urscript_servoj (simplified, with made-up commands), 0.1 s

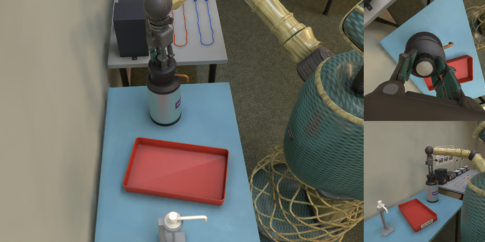R joints 124 51 79 106 115 100 -168, 666 -237 331, -1 -1 -100, -69 73 0, 45. Torso joints 452. Camera 631 687 1198, -2 -59 -81, -100 4 0
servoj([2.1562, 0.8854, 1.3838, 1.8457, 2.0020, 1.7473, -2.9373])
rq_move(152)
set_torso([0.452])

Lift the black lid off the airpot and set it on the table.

servoj([2.1638, 0.8805, 1.3864, 1.8363, 2.0088, 1.7557, -2.9362])
rq_move(174)
